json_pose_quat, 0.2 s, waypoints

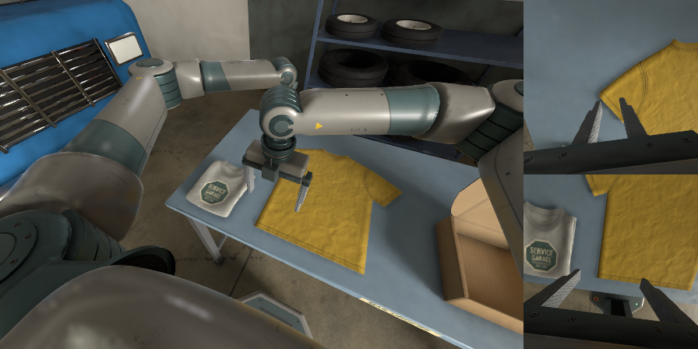R 400 127 133, 0 0 -100, 0 -100 0, 128. L 682 230 73, 0 0 -100, 0 -100 0, 38. Base. Head 25 50. Camera 126 35 575, 58 27 -77, 42 -91 0
{"right": {"position": [0.400, 0.127, 0.133], "rotation": [0.000, -1.000, 0.001, 0.000], "gripper": 0.128}, "left": {"position": [0.682, 0.230, 0.073], "rotation": [0.002, -1.000, 0.002, 0.000], "gripper": 0.038}, "base": [0.000, 0.000, 0.000], "head": [0.438, 0.874]}

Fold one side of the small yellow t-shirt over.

{"right": {"position": [0.394, 0.131, 0.123], "gripper": 0.088}, "left": {"position": [0.683, 0.229, 0.068]}}
